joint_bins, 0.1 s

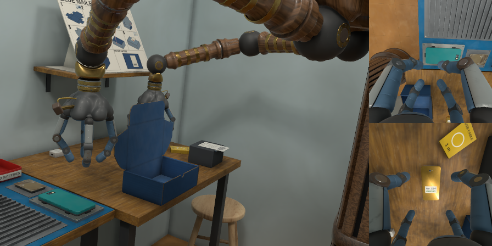R joints 27 87 -107 75 91 -72 -87, 793 -137 902, 1 0 -100, -72 69 -1, 137, tips 0 -79 179, 79 0 179, 0 78 179, -78 0 179. L joints 68 104 -116 110 96 -61 -95, 601 447 964, 0 0 -100, 67 74 0, 55, tips 0 38 179, 38 0 179, 0 -37 178, -38 0 179. Torso joints 373. Base. Camera -119 1210 1309, 48 -85 -21, -86 -50 11

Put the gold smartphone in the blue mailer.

128 127 128 128 127 129 128 178 128 130 128 126 128 128 128 126 128 130 128 128 128 128 128 128 128 128 128 72 128 128 128 128 128 128 128 128 128 128 128 128 128 128 128 128
